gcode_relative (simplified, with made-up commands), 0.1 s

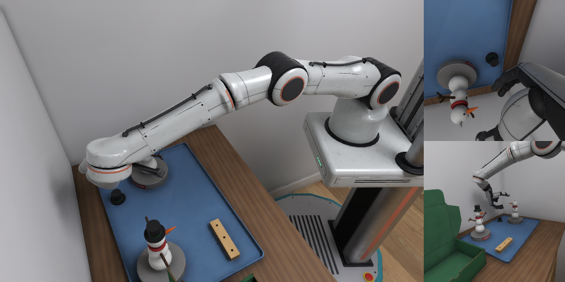R 794 101 188, 2 -96 -26, 51 24 -83, 99, tips 22 8 177, 33 129 178, 9 126 178, -14 57 94, -30 55 85. Base. Camera 544 743 814, -2 -74 -67, -100 2 1

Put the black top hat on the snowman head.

G91 G1 X-1.6 Y5.0 Z-5.6 A4.4 B-4.4 C-5.5 S79.8
M100 (thumb) 0.1 3.4 0.0
M100 (index) -0.1 -3.5 0.1
M100 (middle) 0.0 -4.1 0.0
